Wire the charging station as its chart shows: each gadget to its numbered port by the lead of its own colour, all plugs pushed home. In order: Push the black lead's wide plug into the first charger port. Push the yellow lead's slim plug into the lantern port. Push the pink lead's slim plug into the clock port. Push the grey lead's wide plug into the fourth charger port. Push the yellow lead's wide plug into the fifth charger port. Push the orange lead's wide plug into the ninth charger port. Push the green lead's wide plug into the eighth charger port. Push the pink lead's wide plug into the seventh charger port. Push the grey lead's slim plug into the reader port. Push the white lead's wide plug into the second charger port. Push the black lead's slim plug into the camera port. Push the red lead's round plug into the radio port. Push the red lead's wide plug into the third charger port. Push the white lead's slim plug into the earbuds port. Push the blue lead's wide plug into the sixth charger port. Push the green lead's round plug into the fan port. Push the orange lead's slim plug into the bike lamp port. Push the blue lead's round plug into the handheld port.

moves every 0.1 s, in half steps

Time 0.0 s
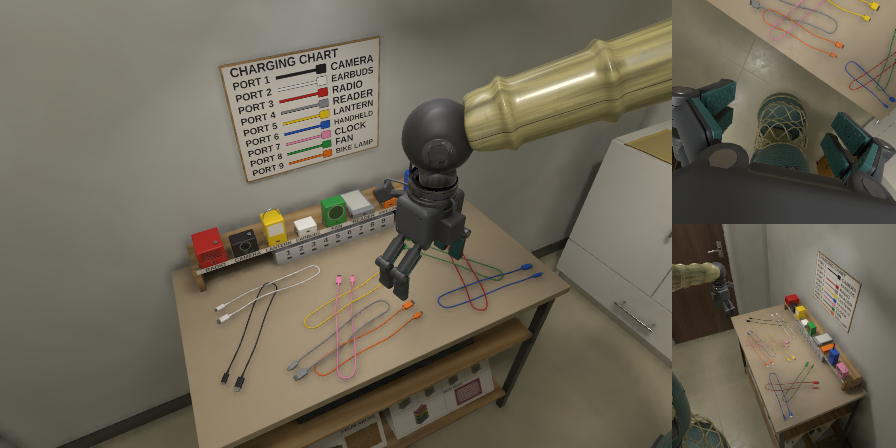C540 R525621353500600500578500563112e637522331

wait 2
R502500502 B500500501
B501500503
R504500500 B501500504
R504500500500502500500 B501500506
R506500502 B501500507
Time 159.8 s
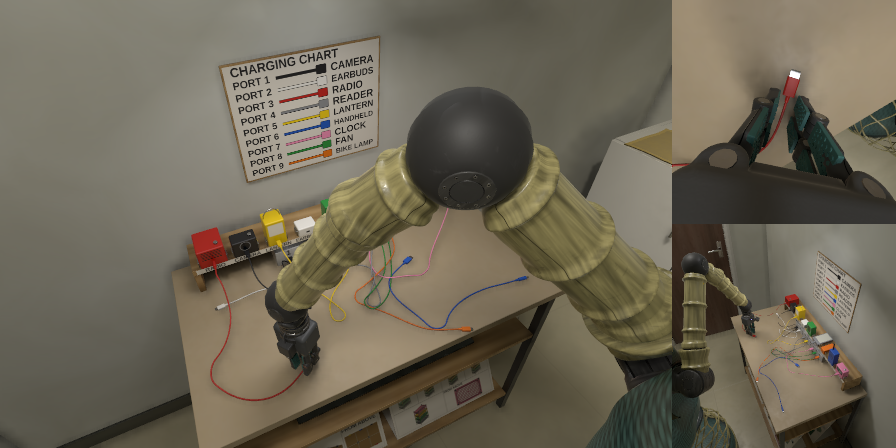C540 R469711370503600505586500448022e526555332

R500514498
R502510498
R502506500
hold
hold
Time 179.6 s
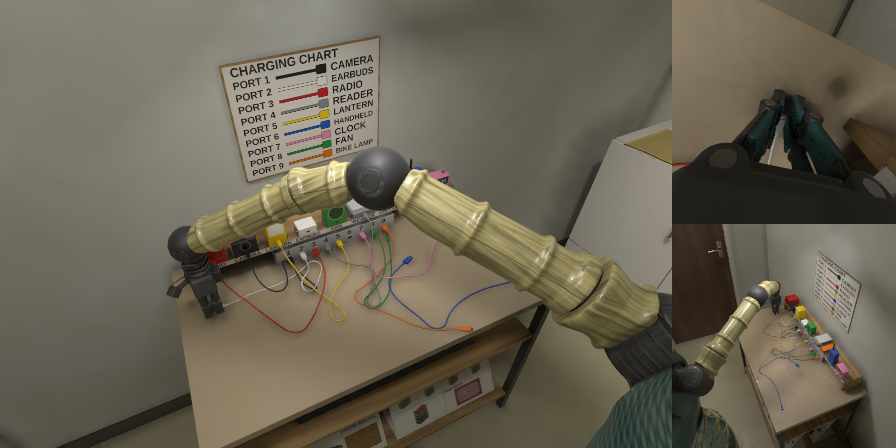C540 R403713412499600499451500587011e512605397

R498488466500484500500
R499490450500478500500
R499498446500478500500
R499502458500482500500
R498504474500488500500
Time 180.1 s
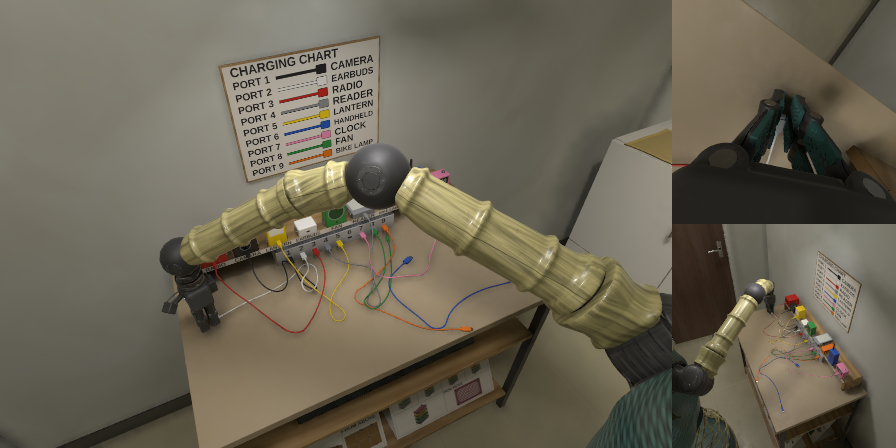C540 R403713400499600499436500577011e511602394

R500504486500492500500
R500504492
hold
hold
hold
R500498500500500500519
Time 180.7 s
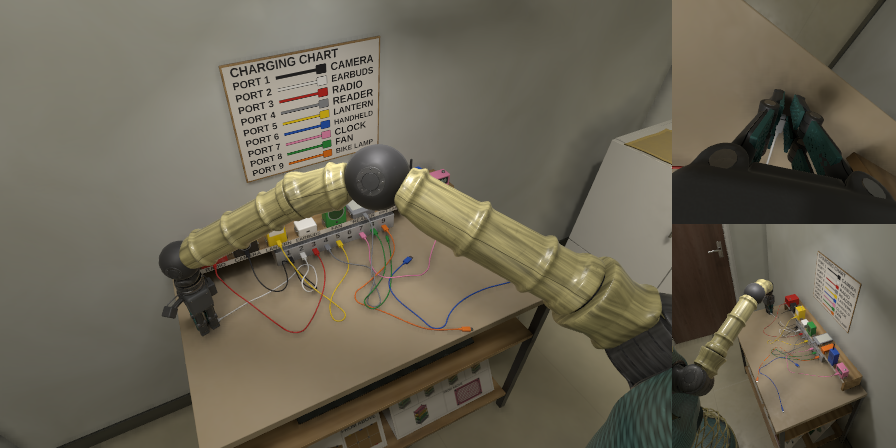C540 R403713399499600499435500576011e511602393

hold
R500500498
hold
R500490500
R500474500
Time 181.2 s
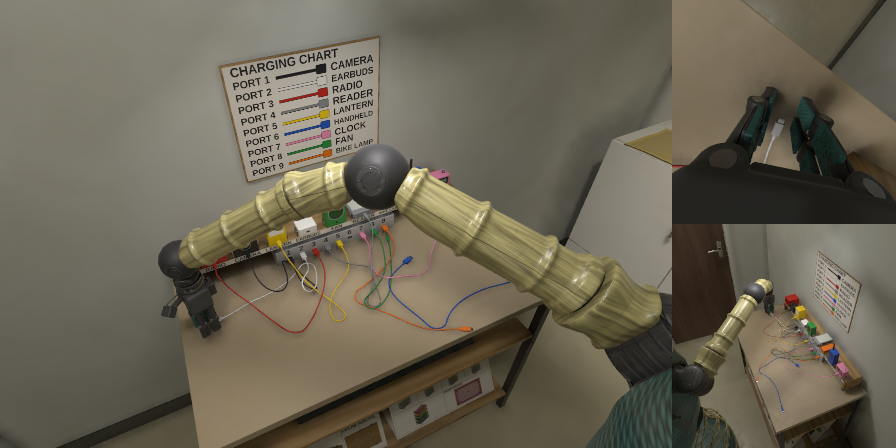C540 R402712399499600499435500576030e511602393

R506452504
R518434512498500502500
R530442524
R540482533498500502500e537474539
R534518528e525496536
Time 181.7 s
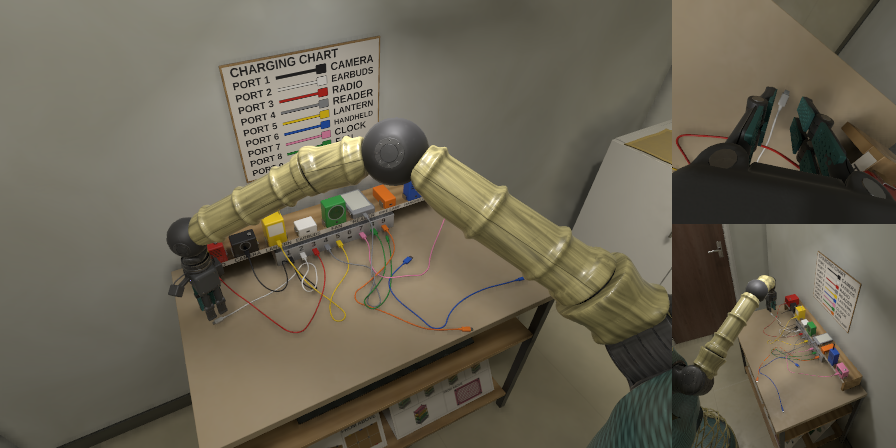C540 R409702405497600498435500576030e519593398

R518532516
R504528502
R500520498
R500510498
hold
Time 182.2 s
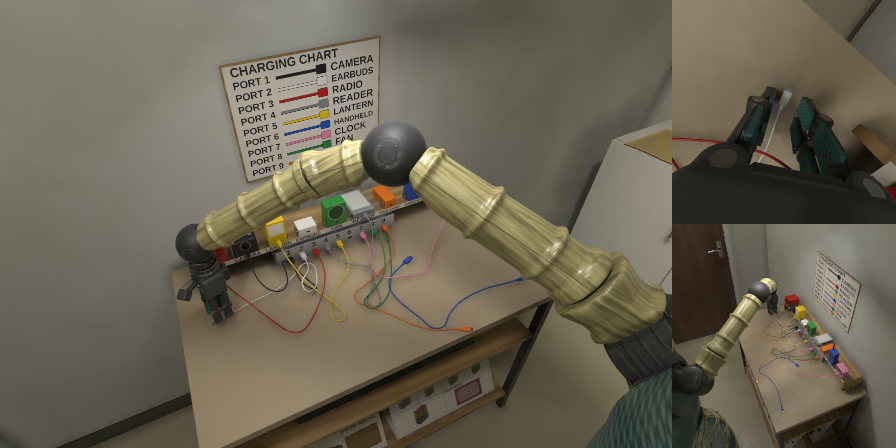C540 R410708406497600498435500576030e519595400

hold
hold
R510506504500508500488
R518514510500514500500
R518520508500512500500
R510520504500508500500
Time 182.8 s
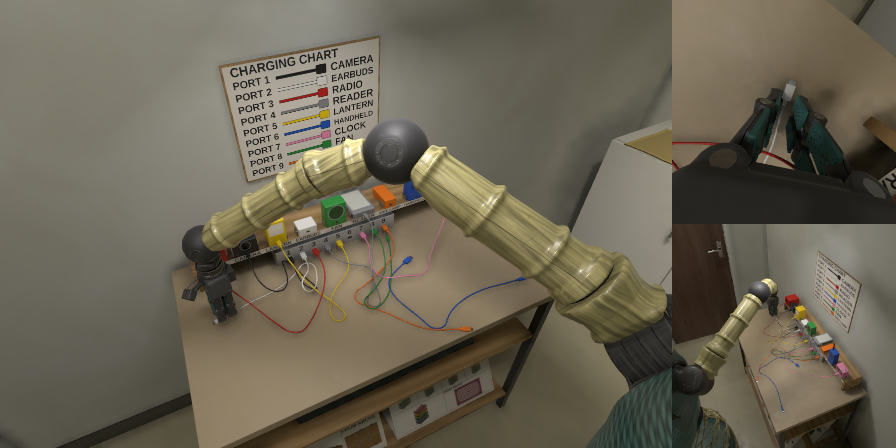C540 R413711407497600498440500580018e520594401

R504518500
R502512500
R500506500
hold
hold
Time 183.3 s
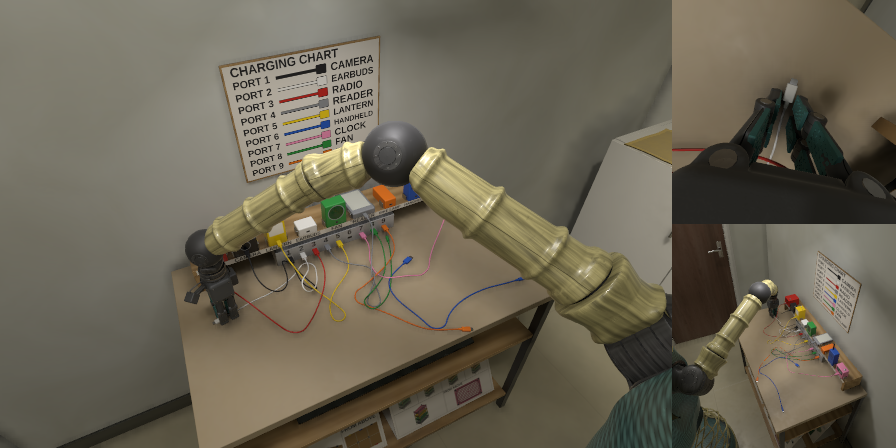C540 R413713408497600498441500581018e519595401

R500502498500500500482
hold
hold
hold
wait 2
R500490500
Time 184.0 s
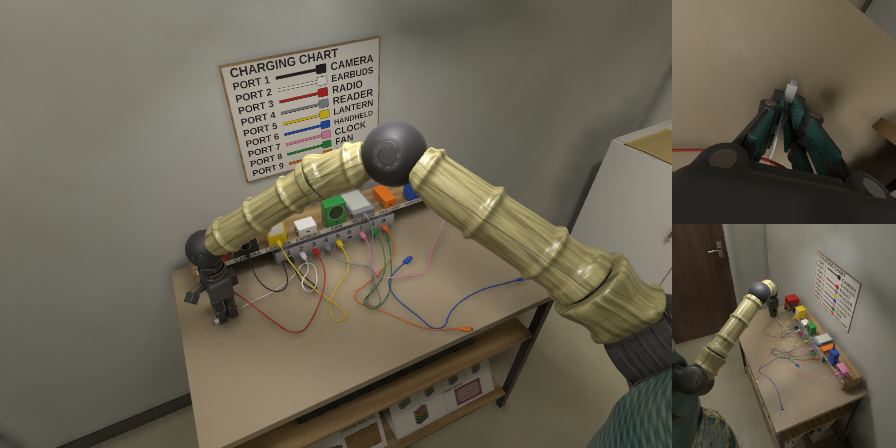C540 R413713408497600498441500581011e519595401

R500470500
R502442500
R502420498
R500410498
R500408500
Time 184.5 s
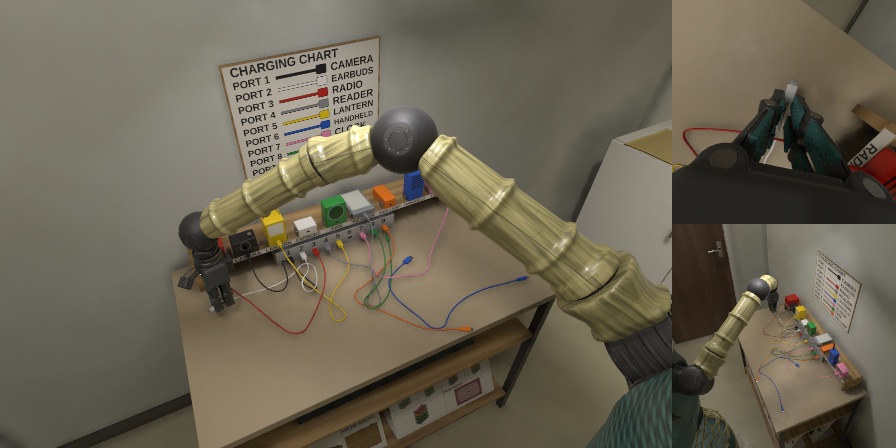C540 R414698407497600498441500581011e523587400

R518416512500514500500
R546430527500538500500
R575450543500560500500e562434513
R595476553500576498500
R603494559500582498500
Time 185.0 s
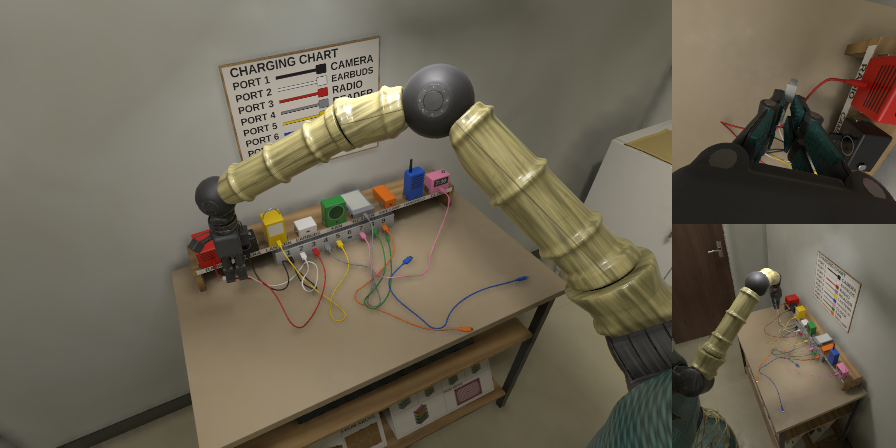C540 R428682416496600499479500598011e537571402

R605500562500584498500
R607500562500586498500
R607498562500586498500
R607498562500586498500
R607500562502586498500
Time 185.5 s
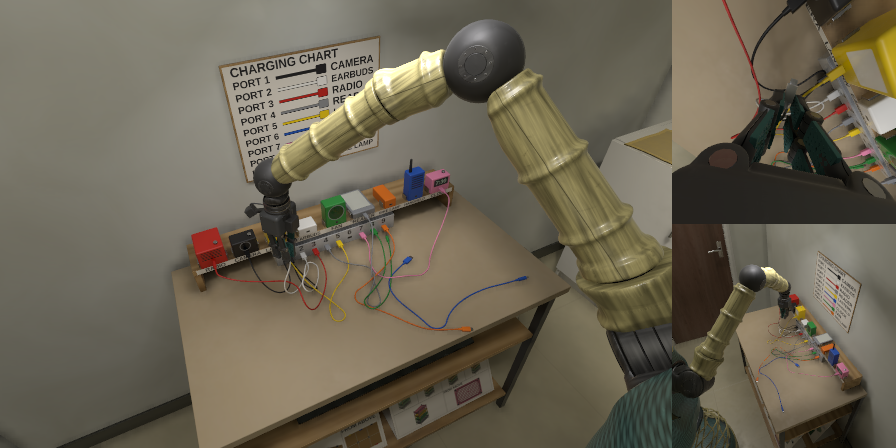C540 R457682434496600501555501583011e552556399

R597506561502580498500e524468480
R581514563500570498500
R553524559500552498500
R519530546500526498500
R500526530502510498500
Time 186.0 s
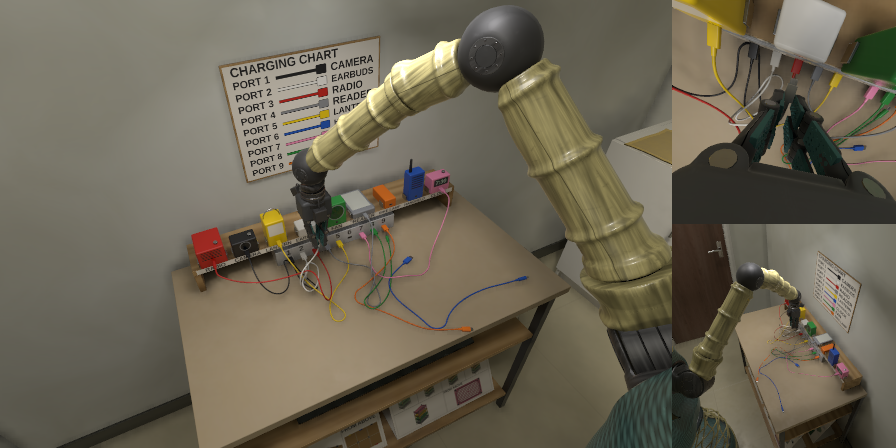C540 R474687449498600503591501542011e555553399

R494518518
R496508508
R498502502
hold
hold
hold
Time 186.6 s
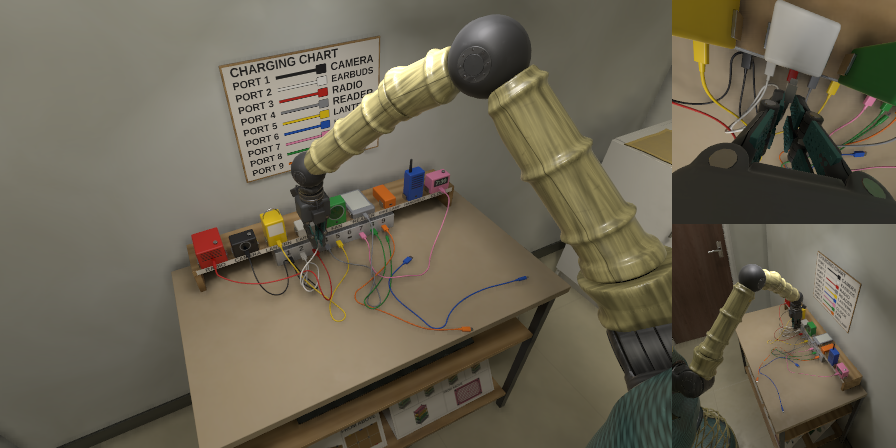C540 R473690452498600504591500541011e552556400

R496498502498498498500
R492498504494498498500
R492500506494500498500
R494500506494500498500
R492498506494500498500
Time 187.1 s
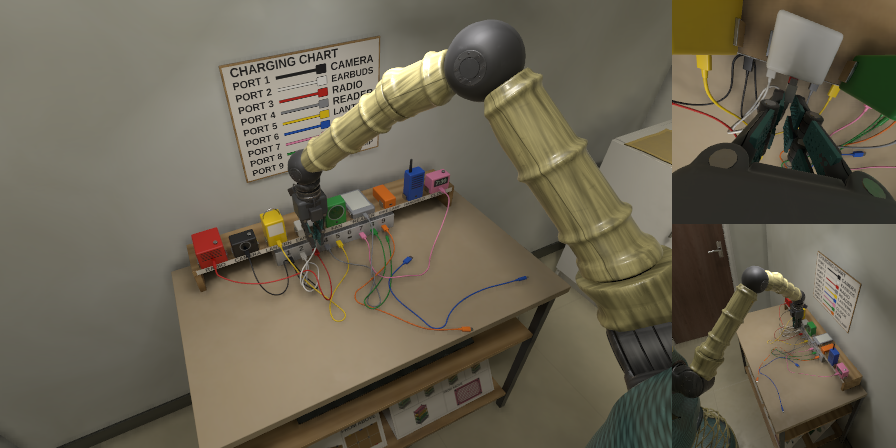C540 R472690453500600499591500542011e552558403

R492498506494500498500
R492498508
R492500508
R492500512
R490500516
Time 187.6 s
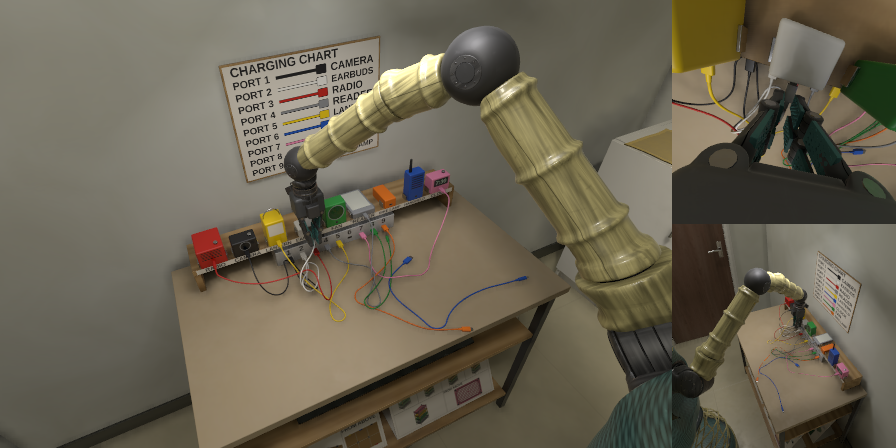C540 R471689454502600496591500541011e551561405

R498502500502500502500
hold
hold
hold
hold
hold
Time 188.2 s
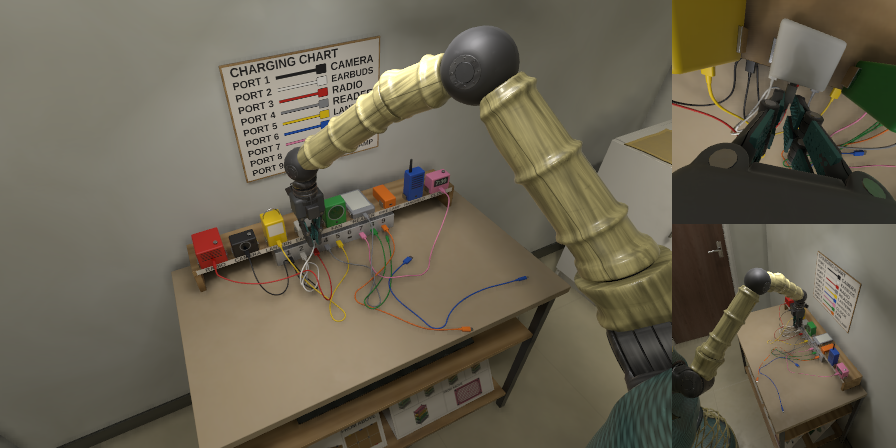C540 R470690454502600496591500541011e551560405

R500496498
R500496496
hold
hold
hold
R506502500
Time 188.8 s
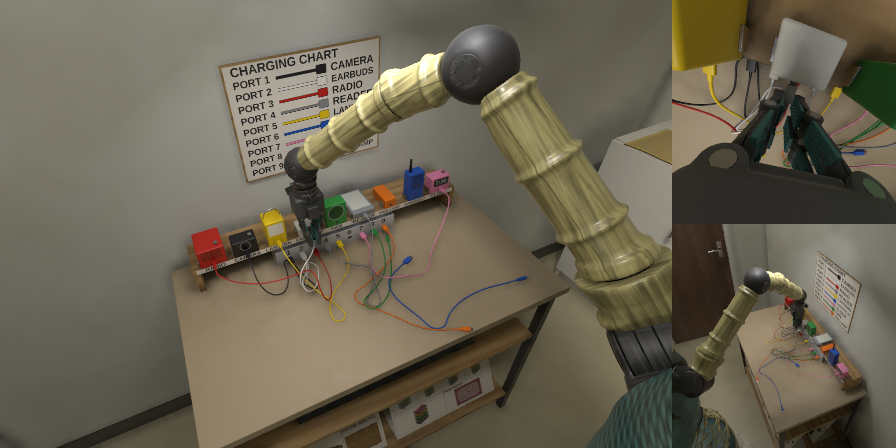C540 R470689454501600496591500541011e551560404

R510502500502498500500
R510500498
R508498496
R506500496
hold
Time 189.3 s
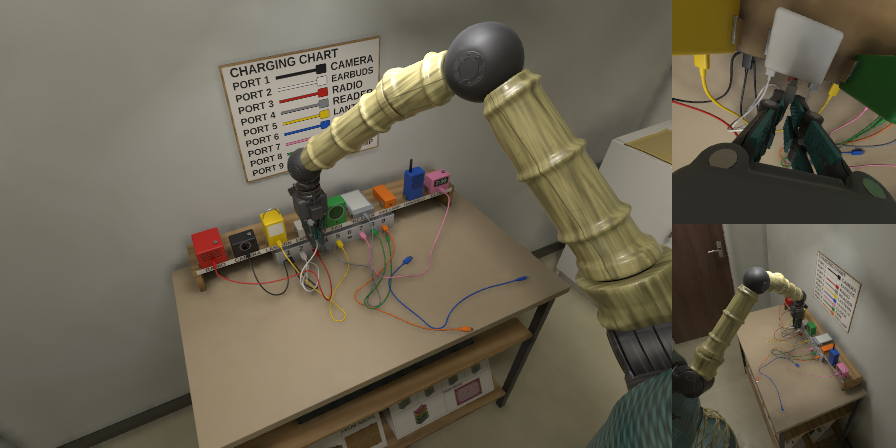C540 R472690453501600497591500542011e552559404

hold
hold
R498498500
R494498502500502500500
R492500504
R490500506
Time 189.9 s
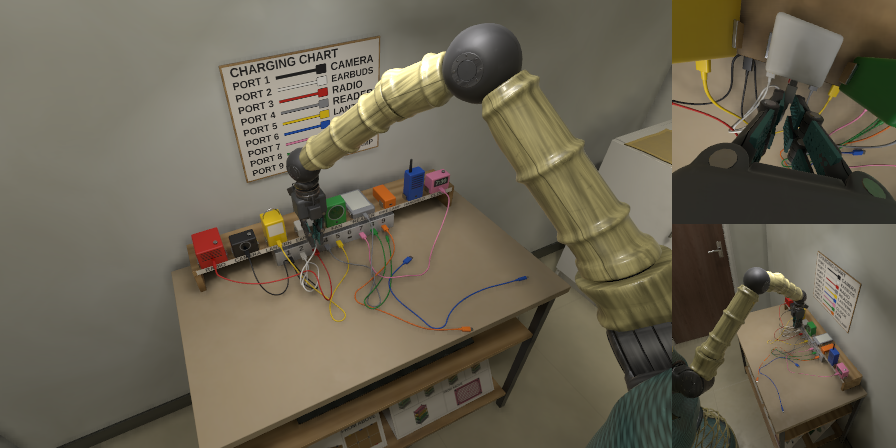C540 R471690454502600497591500541011e551560404

R492500506
R494498508
R494498512500500502500
R492498516
R500502500500500500500
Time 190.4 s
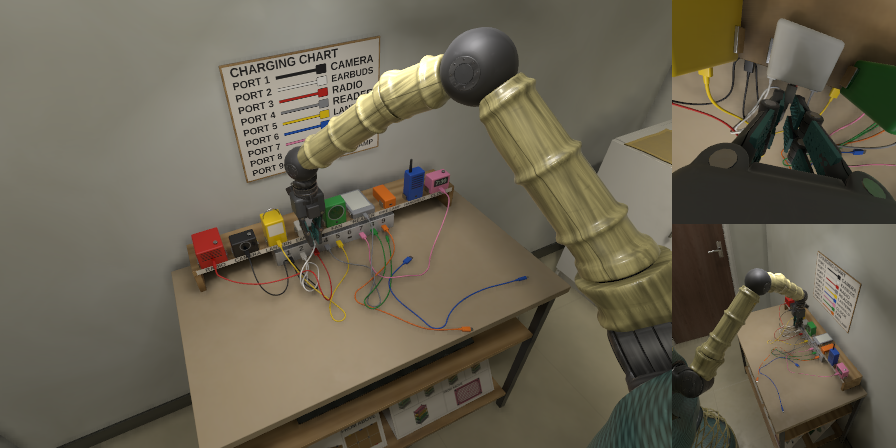C540 R471690454502600495591500541011e551561406

R500502500504500502500
hold
hold
R498496502
hold
hold
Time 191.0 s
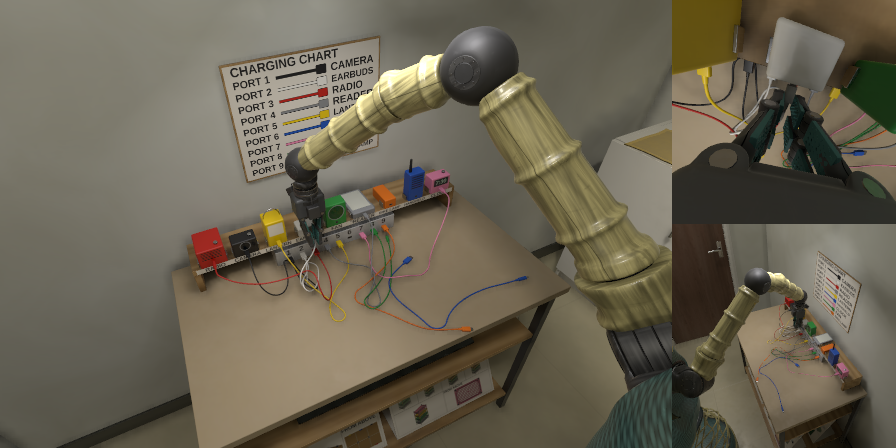C540 R471690454502600496591500541011e551561405

R500496500
R500496498
hold
hold
hold
R504500498502500500500
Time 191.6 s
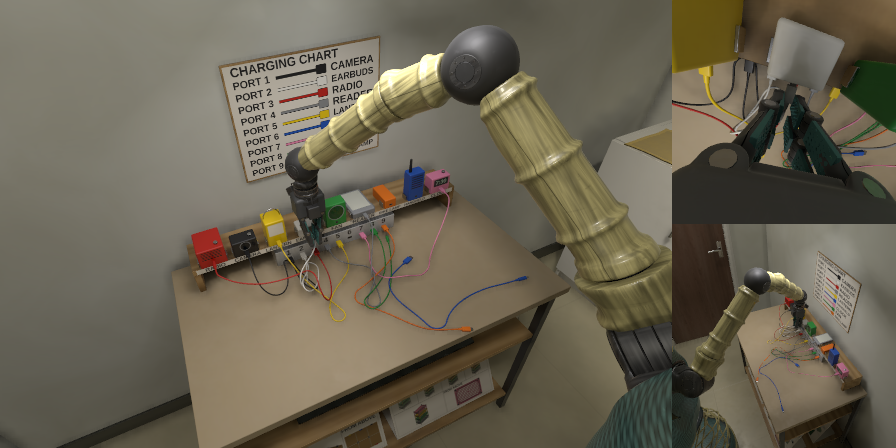C540 R471690454502600496591500541011e551560404

R508498496
R510498494
R508498494
R504500496500498500500
hold
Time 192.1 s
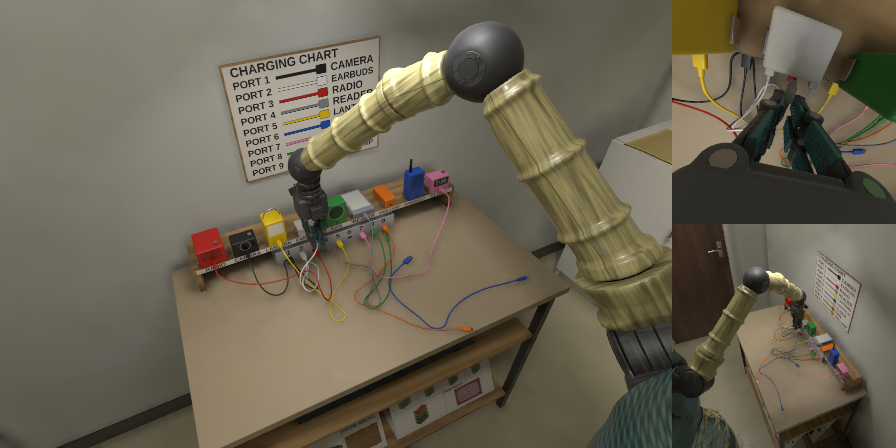C540 R473690453501600497591500541011e552559404

hold
hold
R498498500
R494498502
R490498504
R490498504500502500500
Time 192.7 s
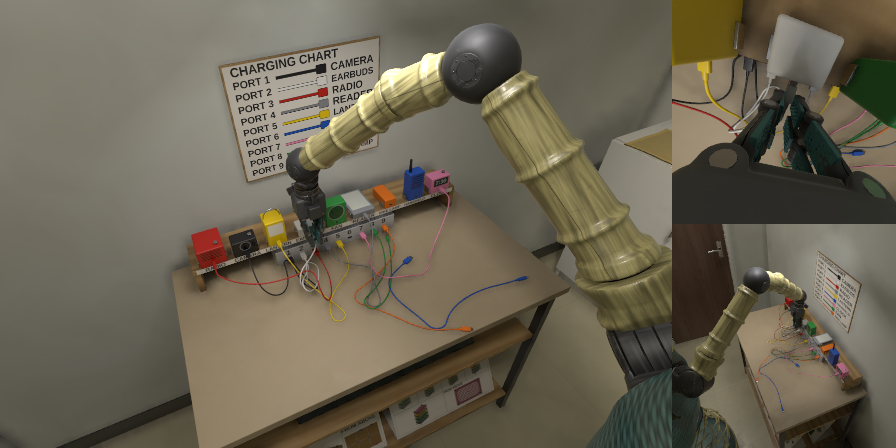C540 R471690454502600497591500542011e551559404

R490498504
R492498506
R494498510
R494498512
R500502500500500500500
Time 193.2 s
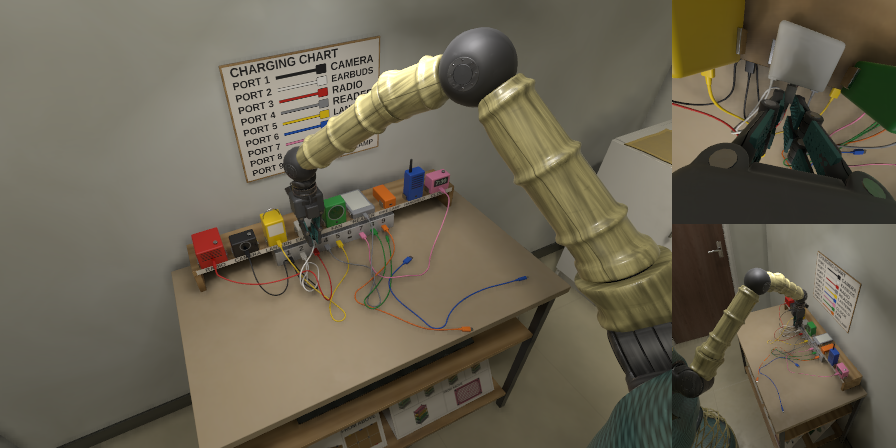C540 R470690454503600495591500541011e550561405

R500500500502500502500
hold
hold
hold
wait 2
R500498500502498500500
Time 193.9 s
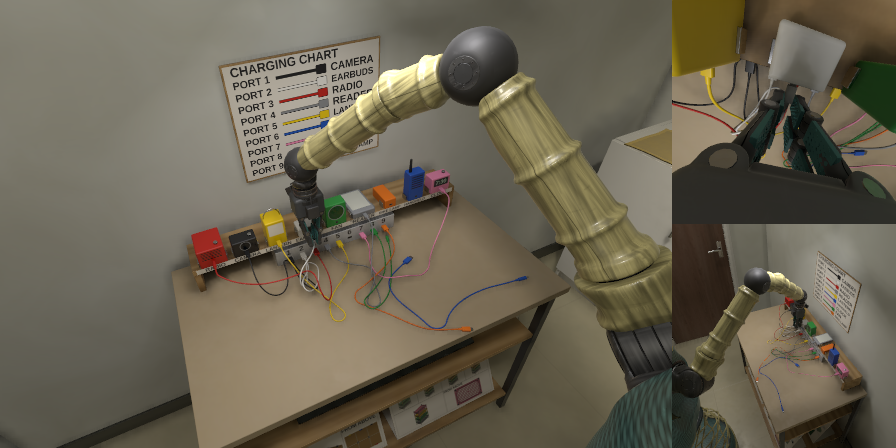C540 R470690454502600496591500541011e551560404

R500498498
R500498498502500502500
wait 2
R500498498
hold
R506500498500500498500
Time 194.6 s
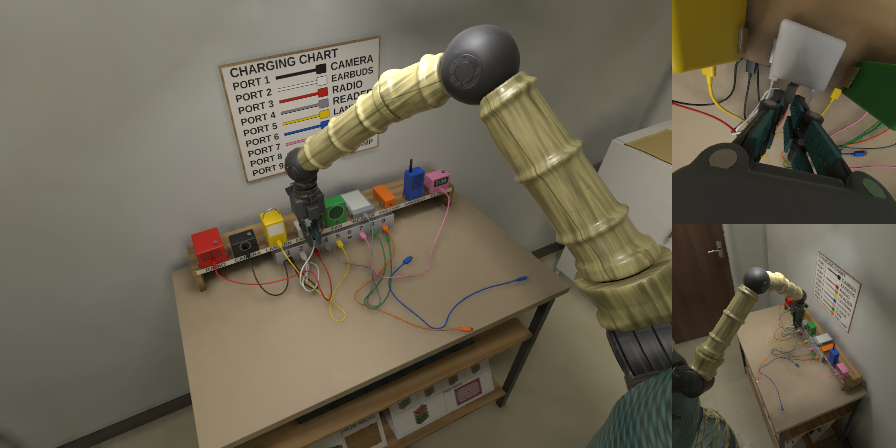C540 R470690454501600497591500541011e551560404

R510500498
R510500496
R508500494
R506500496
hold
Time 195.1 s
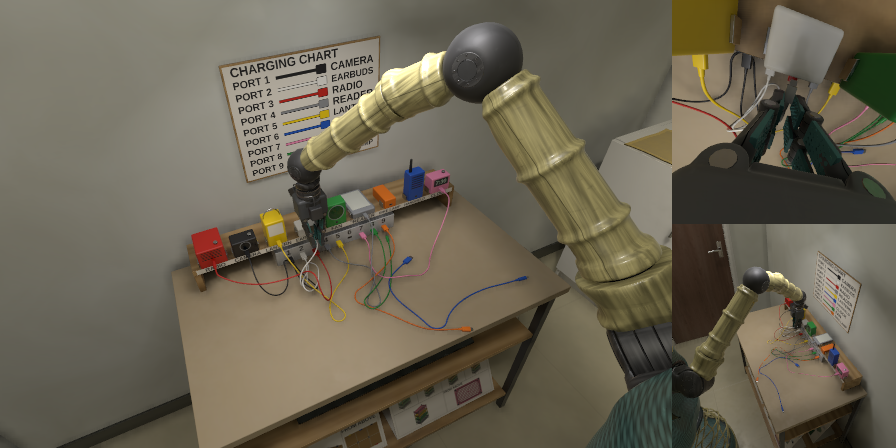C540 R473690453502600497591500541011e552559403

hold
hold
R498496498
R494494498502500502500
R490492496504498502500
R492494498504498502500
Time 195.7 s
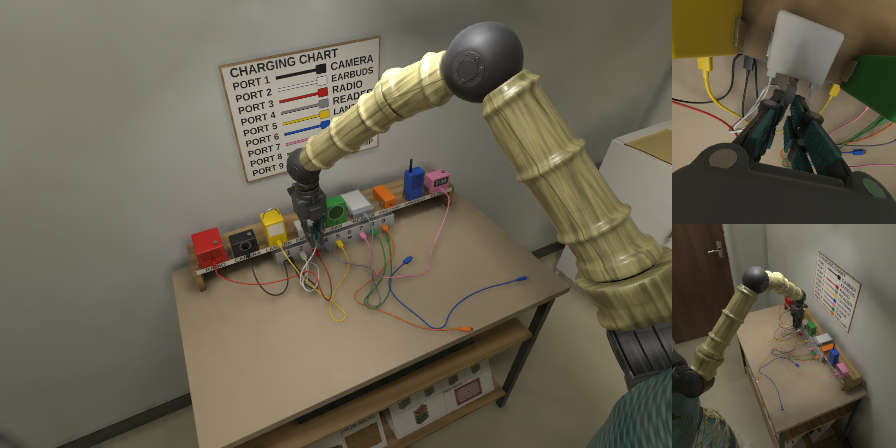C540 R471689453501600498591500542011e551558403

R496496504
R498498508
R496500508
R496500508
R496500508
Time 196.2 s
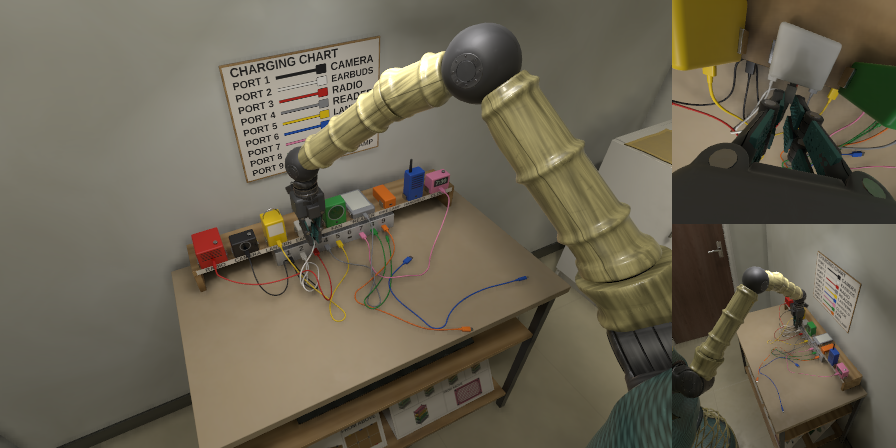C540 R470689454501600499591500542011e551559403

R496500510
R496500512
R494500512
R494500512
R494500512
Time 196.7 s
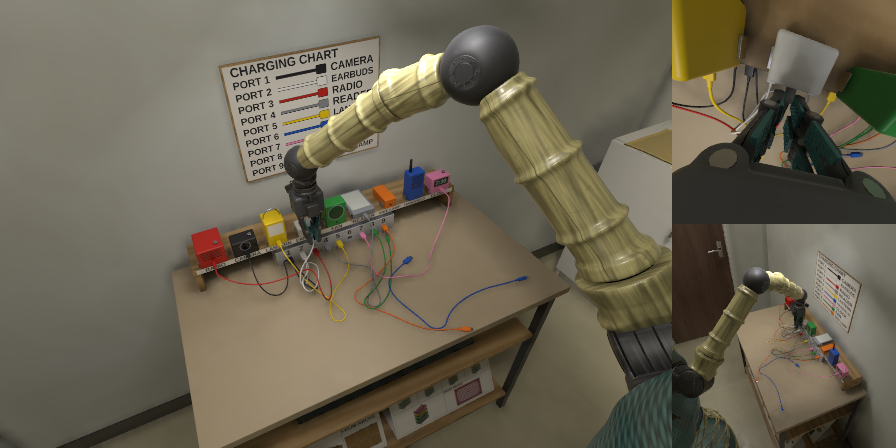C540 R470689456501600498591500542011e550560404

R494500514
R500500500502500500500
hold
hold
hold
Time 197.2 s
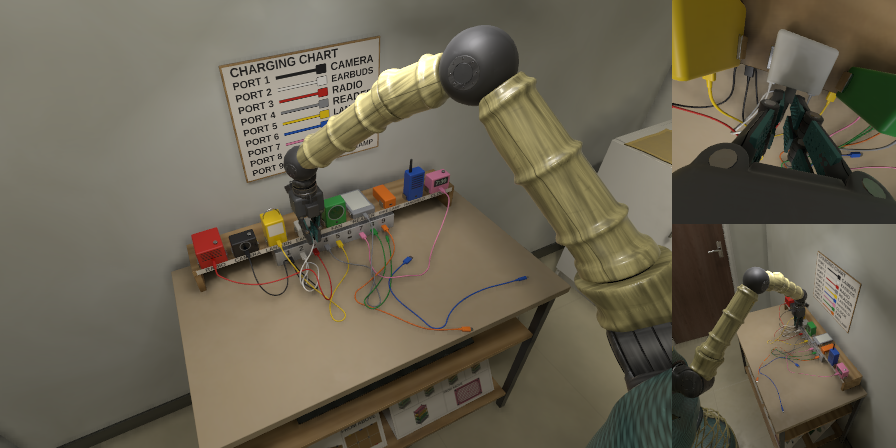C540 R470689456501600499591499542011e550560403

hold
hold
R500500500502500502500
R500500498
hold
hold
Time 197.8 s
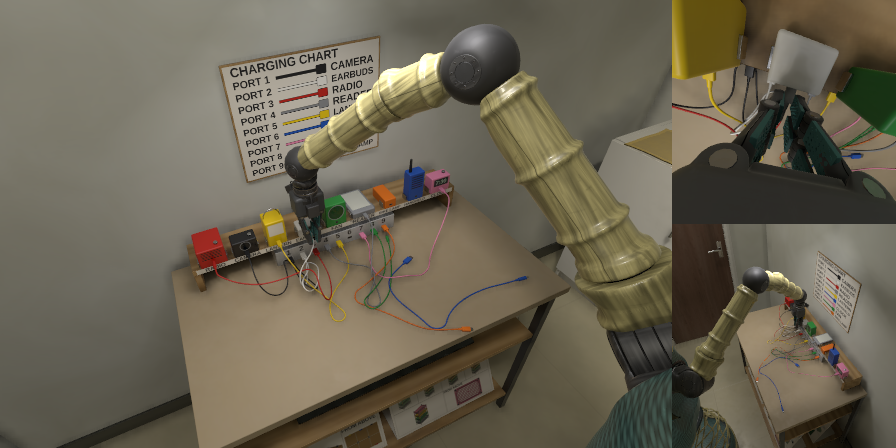C540 R470689455500600499591500542011e550559403

R502498498500500500515
R502496498500500500510
R506480496
R516466496502502500500
R552464505510506504500
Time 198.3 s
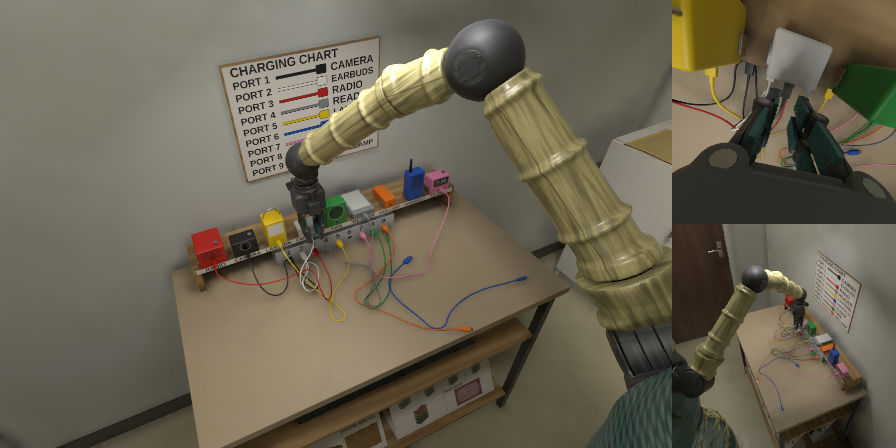C540 R472685455500600500591500541021e553557401

R590474513518510508500
R616486522522512508500
R622494526524512508500
R622498526526514508500
R624498526528514506500
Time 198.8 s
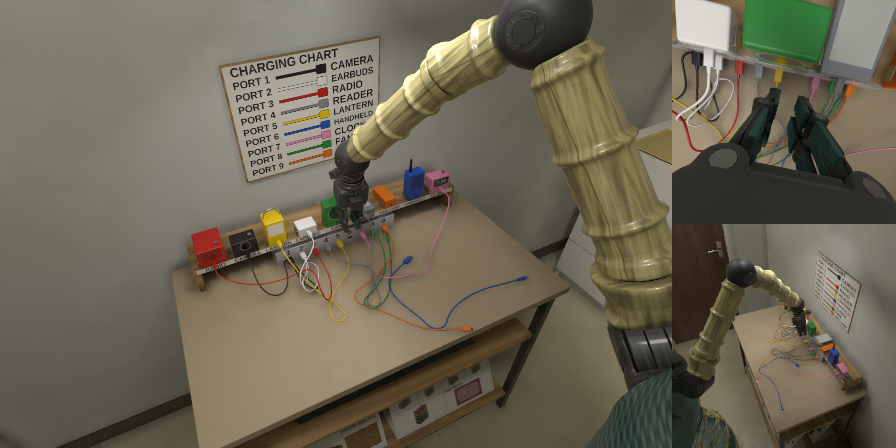C540 R500682461493598520595501531021e566541390

R624500526526514504500
R616508526524512504500
R586528523520510502500
R552546517512506500500
R522552510506504500500
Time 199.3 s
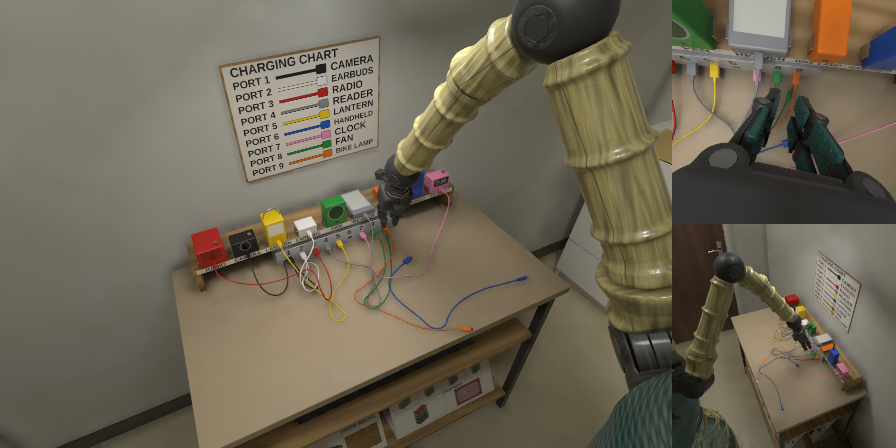C540 R526687468491592538598500522021e565538382

R506548508
R500544506
R496542504
R496540504
R498536504
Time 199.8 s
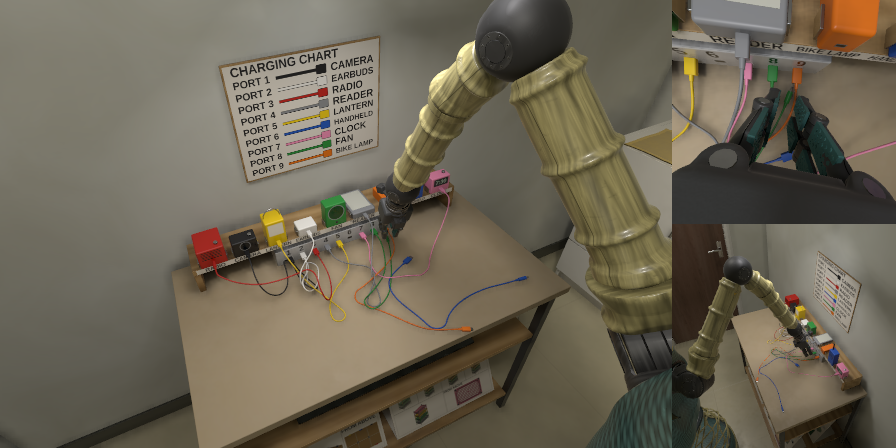C540 R526699470491592539598500521021e557545388

R500526502
R500516500
R500508498
R500502498
hold
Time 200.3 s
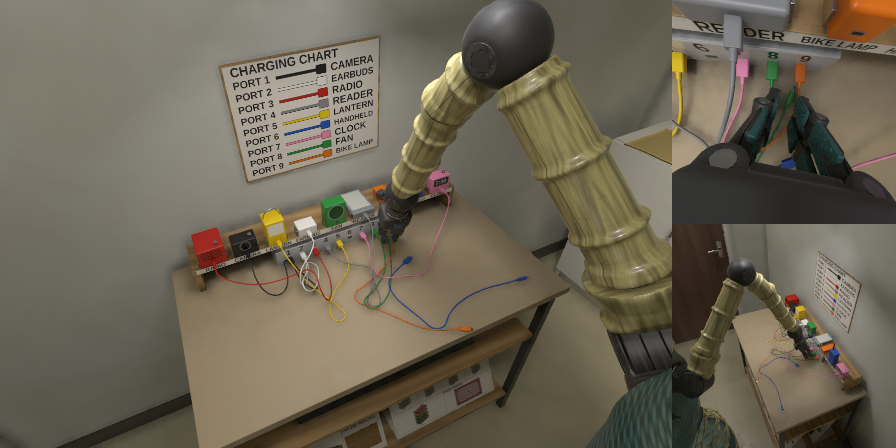C540 R526704470491592539598500521021e554548390

hold
R496504500502498500485
R494512500
R496518500
R498520500
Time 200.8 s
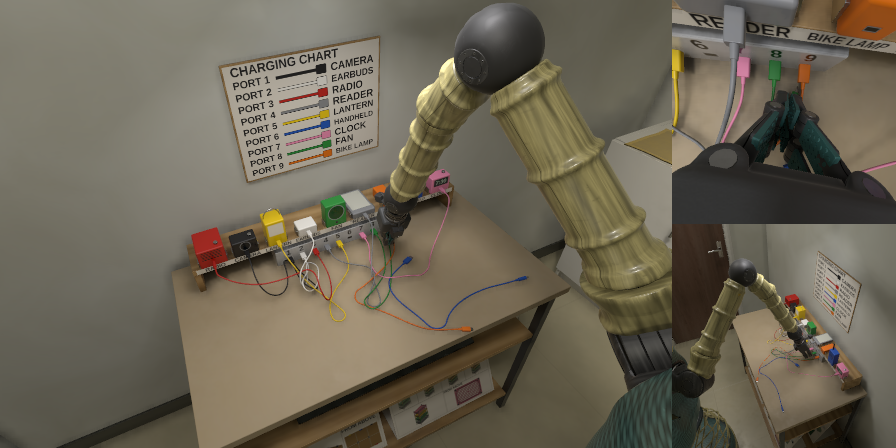C540 R525707470491591540598500522003e552550390

R500518500
R500514498
hold
R500502500
hold
hold
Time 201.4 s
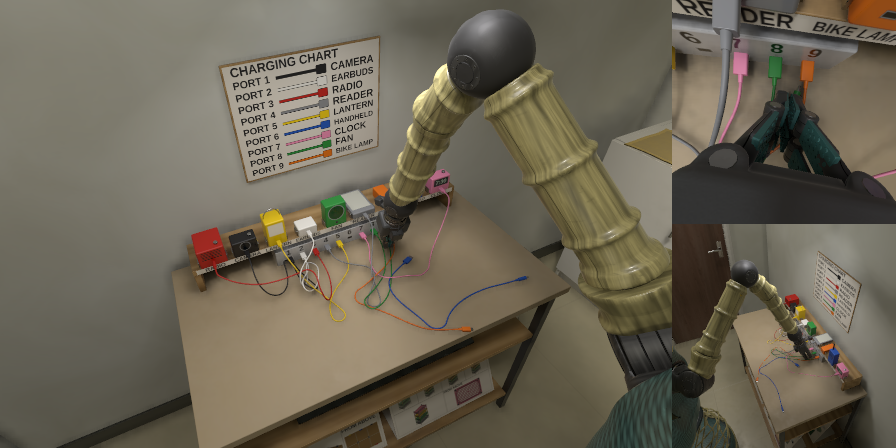C540 R525710470491591540598500522003e550552392

R500498498500500498514
R502500498
R502502498
R502504500
R502506500
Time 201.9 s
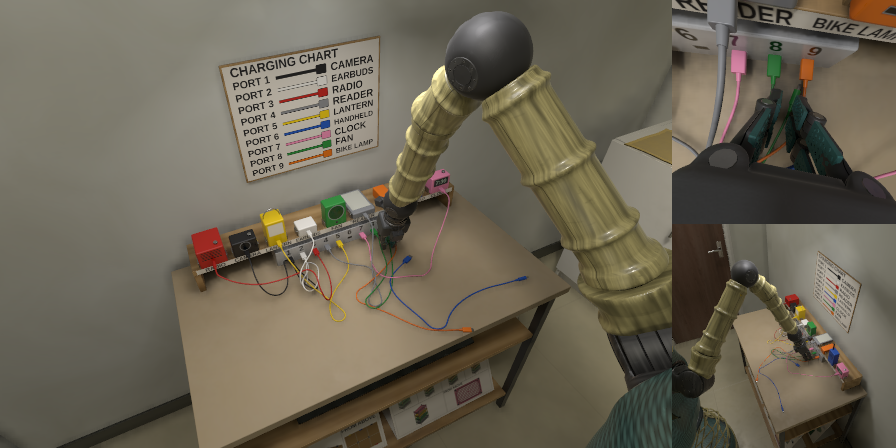C540 R526710470492591540598499522017e549553392

R502508498
hold
hold
hold
R500502500500500500483
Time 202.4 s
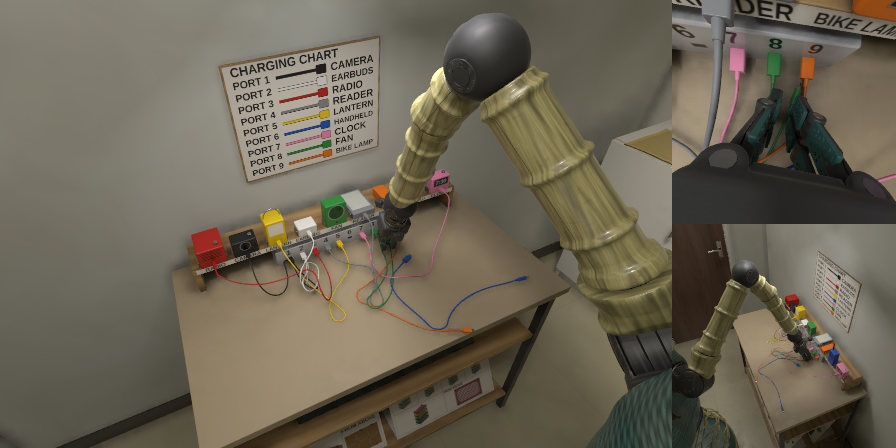C540 R526711470492591540598499522017e549553392

R500502500500500502500
hold
R500498498
R500488496
R500478492
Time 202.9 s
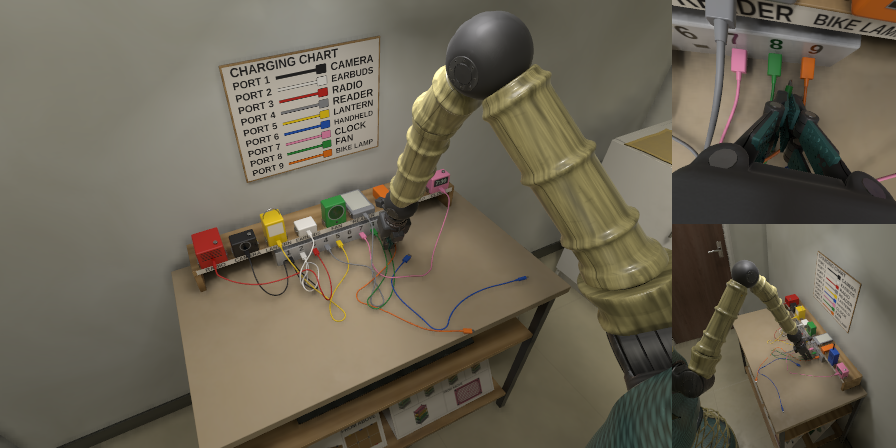C540 R526710470491591540598500522003e550553392

R500468492
R500464494
R500462498
R502466498
R502476498
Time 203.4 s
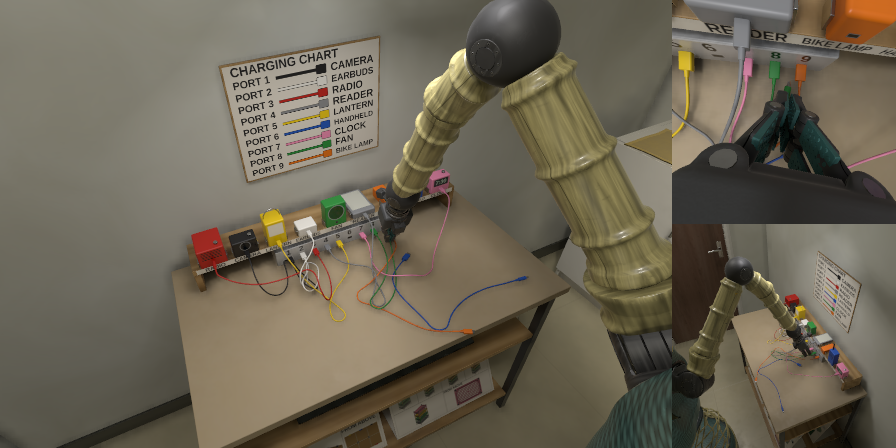C540 R526701469491591540598500522003e555547388

R500484498
hold
R500498500
hold
hold
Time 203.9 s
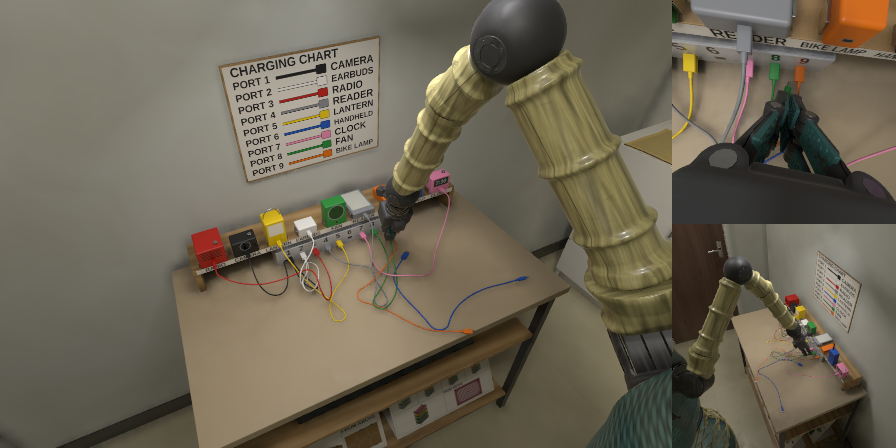C540 R526700469491591540598500522003e556545387

hold
hold
R506498502500516500500
R516500506500532500500
R524500508500552498500e441522463
